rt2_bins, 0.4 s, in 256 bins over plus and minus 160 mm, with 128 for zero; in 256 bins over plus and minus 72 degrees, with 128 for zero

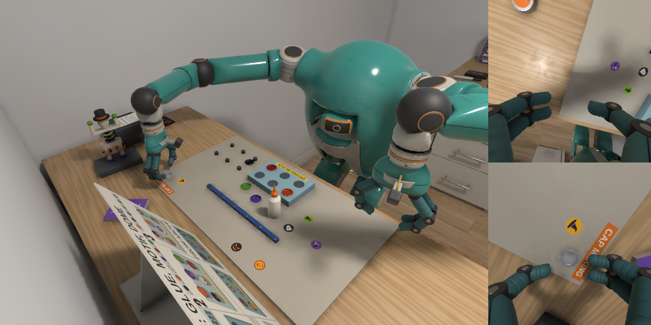R 627 -259 28, -1 0 -100, 84 55 -1, 48, tips 0 -33 129, 12 32 131, -12 32 131. L 427 318 118, 0 0 -100, 24 -97 0, 48, tips 0 33 130, 12 -32 131, -12 -32 131. Base. Camera 880 442 557, -51 -63 -59, -75 66 -5

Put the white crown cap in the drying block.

0 128 128 123 128 128 128 177 128 134 128 128 121 128 128 122 128 128 128 128 128 128 128 157 128 128 128 128 128 128 128 128 128 128 128 128
